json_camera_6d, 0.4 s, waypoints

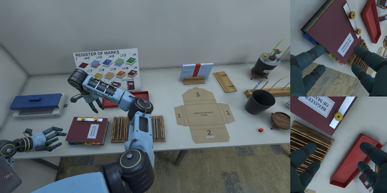R -268 42 866, 11 54 83, -51 -69 51, 68, tips 18 -43 131, 19 42 131, -19 42 131, -19 -42 131. L -439 209 804, 51 2 86, 49 -83 -27, 46, tips 19 31 131, 19 -31 131, -19 -31 131, -19 31 132. Base. Camera 909, -3 -58 -81
{"right": {"position": [-0.268, 0.042, 0.866], "rotation": [-0.856, 0.476, -0.201, -0.506, -0.692, 0.514], "gripper": 0.068, "thumb": [0.018, -0.043, 0.131], "index": [0.019, 0.042, 0.131], "middle": [-0.019, 0.042, 0.131], "ring": [-0.019, -0.042, 0.131]}, "left": {"position": [-0.439, 0.209, 0.804], "rotation": [-0.711, -0.557, 0.430, 0.487, -0.830, -0.272], "gripper": 0.046, "thumb": [0.019, 0.031, 0.131], "index": [0.019, -0.031, 0.131], "middle": [-0.019, -0.031, 0.131], "ring": [-0.019, 0.031, 0.132]}, "base": [0.000, 0.000, 0.000]}

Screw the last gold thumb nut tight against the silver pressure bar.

{"right": {"position": [-0.266, 0.038, 0.861], "rotation": [-0.857, 0.475, -0.203, -0.505, -0.690, 0.519], "gripper": 0.070, "thumb": [0.018, -0.043, 0.131], "index": [0.019, 0.043, 0.131], "middle": [-0.019, 0.043, 0.131], "ring": [-0.019, -0.043, 0.131]}, "left": {"position": [-0.441, 0.209, 0.797], "rotation": [-0.707, -0.558, 0.435, 0.487, -0.830, -0.272], "gripper": 0.047, "thumb": [0.019, 0.031, 0.131], "index": [0.019, -0.032, 0.130], "middle": [-0.019, -0.032, 0.131], "ring": [-0.019, 0.031, 0.131]}, "base": [0.000, 0.000, 0.000]}
